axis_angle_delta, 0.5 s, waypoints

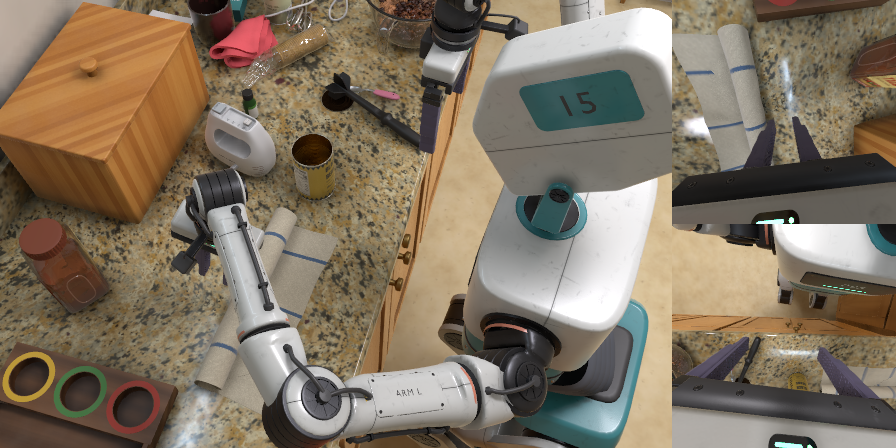R 280 -120 1117, 0 0 -100, 0 100 0, 128. L 535 229 980, 22 2 -98, 97 8 22, 32. Base. Camera 107 597 1946, 25 -47 -85, -91 -42 -4

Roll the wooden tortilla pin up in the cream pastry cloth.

left position: -5.3 -0.5 -1.9; rotation: 0.33 -0.90 0.28 0.1
